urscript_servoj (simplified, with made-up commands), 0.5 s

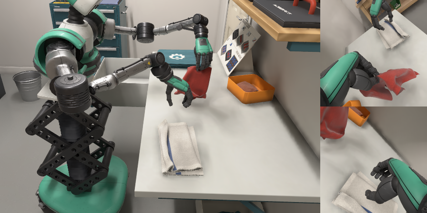R joints 94 72 -83 124 65 -65 45, 497 -213 950, -1 0 -100, 98 20 -1, 40, tips 15 19 124, 21 75 126, 4 74 125, -12 75 122, -28 77 109. L joints 85 19 -52 64 89 -86 -44, 601 38 1002, 0 0 -100, -12 99 0, 0, tips 14 -36 125, 21 -50 126, 3 -49 127, -13 -47 122, -28 -49 110. Torso joints 221. Base. Camera 434 -1206 1520, -1 86 -51, 100 2 2
right: servoj([1.6438, 1.2482, -1.4554, 2.1564, 1.1389, -1.1393, 0.7888])
right: rq_move(148)
right: set_thumb([0.015, 0.019, 0.124])
right: set_index([0.021, 0.075, 0.126])
right: set_middle([0.004, 0.074, 0.125])
right: set_ring([-0.012, 0.075, 0.122])
right: set_little([-0.028, 0.077, 0.109])
left: servoj([1.4827, 0.3364, -0.9123, 1.1114, 1.5451, -1.5045, -0.7710])
left: rq_move(255)
left: set_thumb([0.014, -0.036, 0.125])
left: set_index([0.021, -0.050, 0.126])
left: set_middle([0.003, -0.049, 0.127])
left: set_ring([-0.013, -0.047, 0.122])
left: set_little([-0.028, -0.049, 0.110])
set_torso([0.221])
set_base([0.000, 0.000, 0.0000])

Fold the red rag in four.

right: rq_move(147)
right: set_little([-0.028, 0.076, 0.109])
left: servoj([1.4544, 0.3392, -0.9037, 1.0222, 1.5748, -1.5417, -0.9664])
left: set_thumb([0.022, -0.081, 0.098])
left: set_index([0.019, -0.026, 0.112])
left: set_middle([0.006, -0.034, 0.118])
set_base([0.000, 0.000, 0.0001])
